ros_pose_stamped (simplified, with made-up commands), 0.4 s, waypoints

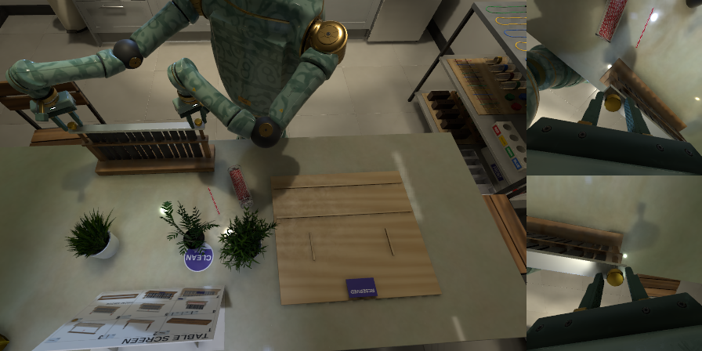R 600 -424 262, 1 0 -100, 86 -51 0, 38. L 346 -66 263, 1 1 -100, 91 -41 0, 37. Base. Camera 754 454 1013, -41 -24 -88, -54 84 2
right_pose: {position: {x: 0.5999, y: -0.4245, z: 0.2622}, orientation: {x: -0.870, y: -0.493, z: -0.004, w: 0.000}}
right_gripper: {position: 0.0384}
left_pose: {position: {x: 0.3459, y: -0.0658, z: 0.2627}, orientation: {x: -0.840, y: -0.542, z: -0.005, w: 0.001}}
left_gripper: {position: 0.0375}
base: {forward: 0.0000, left: 0.0000, turn_left: 0.000}

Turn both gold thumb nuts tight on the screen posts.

right_pose: {position: {x: 0.6000, y: -0.4255, z: 0.2632}, orientation: {x: -0.779, y: -0.627, z: -0.007, w: -0.003}}
right_gripper: {position: 0.0390}
left_pose: {position: {x: 0.3455, y: -0.0658, z: 0.2626}, orientation: {x: -0.743, y: -0.670, z: -0.001, w: -0.001}}
base: {forward: -0.0001, left: 0.0001, turn_left: 0.000}
